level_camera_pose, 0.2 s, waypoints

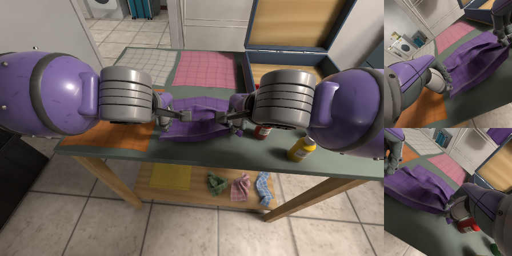R 111 347 275, 1 100 2, 0 -2 100, 0, tips 14 41 125, 22 54 125, 3 50 126, -13 47 122. L -69 347 280, 0 100 2, -6 2 -100, 5, tips 14 -38 125, 21 -56 126, 4 -60 125, -13 -56 122. Base. Head 5 52. Camera 394, 0 79 62, 100 0 0
R528587319501600502500498600000t500500500i500500500m500500500r500500500 L483587320500600502494502400005t500500500i500500500m500500500r500500500 B500500500 E500500

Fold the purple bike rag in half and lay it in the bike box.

Rt502519492i498490496m501493497r500501500 L483587320500600502493502400032t501519500i500481500m500488500r500484500 E501500
